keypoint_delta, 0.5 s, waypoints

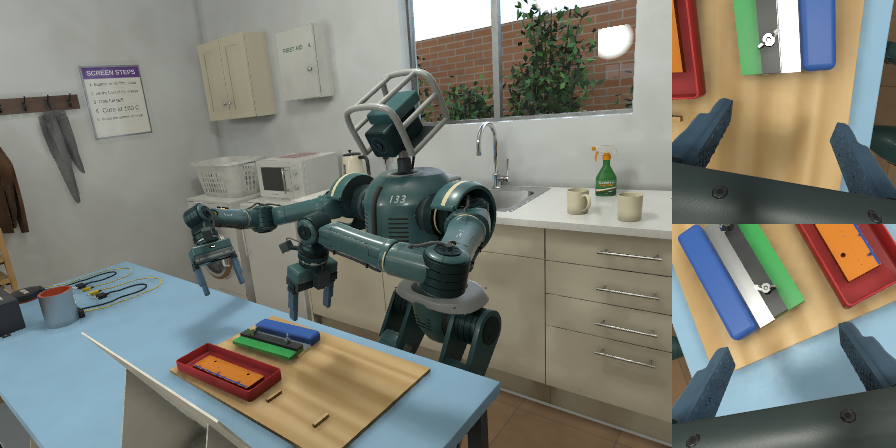R -357 441 1193, 30 86 -41, -81 1 -59, 90. L -113 458 1020, -18 97 17, 79 3 62, 85. Base. Camera 599, -3 25 97, 99 11 0

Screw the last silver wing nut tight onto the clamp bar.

R496496500514501511479501491 L526484488483494539488500464 B500500500
